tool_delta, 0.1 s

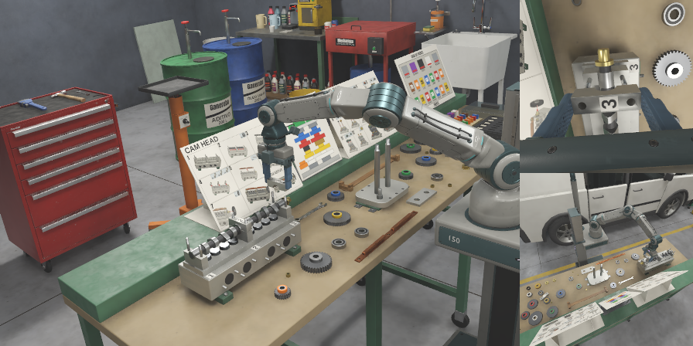R -4 684 1505, 0 100 0, 72 0 -69, 75. Base. Camera 906, -4 40 92, 100 9 0

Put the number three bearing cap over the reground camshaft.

R500499504500500500490 B500500500
